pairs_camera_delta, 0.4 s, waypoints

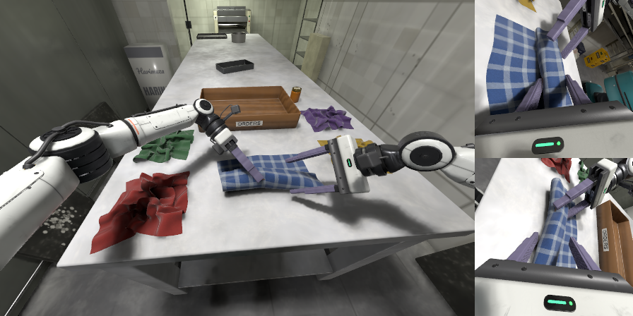R 166 52 470, -64 25 73, -6 -96 28, 82. L 60 55 495, 65 76 5, 3 4 -100, 60. Base. Head 0 45. Camera 430, 0 -71 -71

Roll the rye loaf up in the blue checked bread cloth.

R: position x=-17 y=+6 z=+23 rotation rx=-1.2 ry=+0.0 rz=+0.0 | L: position x=+0 y=+0 z=+0 rotation rx=-0.1 ry=+0.2 rz=-0.2 grip=-8 | base forward=+0 left=+0 turn_left=+0.0 | head pan=-0.1 tilt=+0.0
